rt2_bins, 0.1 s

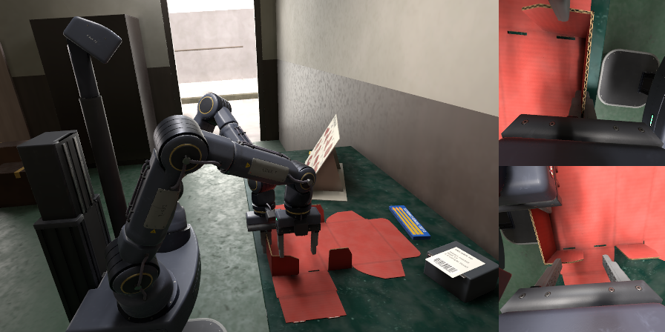R 474 -123 84, -1 0 -100, 100 3 -1, 78. L 399 -18 21, 0 -14 -99, -100 -3 0, 3. Base. Camera 328 -822 622, 4 93 -37, 100 -7 -6

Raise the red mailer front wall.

0 128 128 128 128 128 128 74 128 128 128 128 128 128 255 128 128 128
